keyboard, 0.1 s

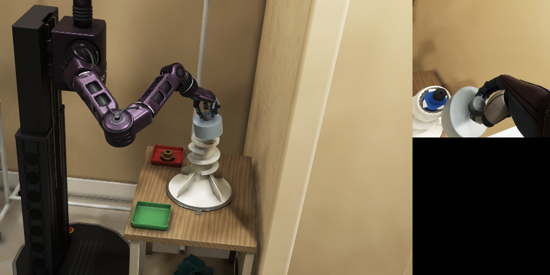R 82 836 1617, 19 98 5, 94 -19 28, 24, tips 12 21 105, 21 57 105, 5 57 105, -8 34 48, -18 34 44. Base. Camera 1208, 5 50 87, 100 -10 0

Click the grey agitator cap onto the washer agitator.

> d3 f2 w18 k1 q1 j3 x15
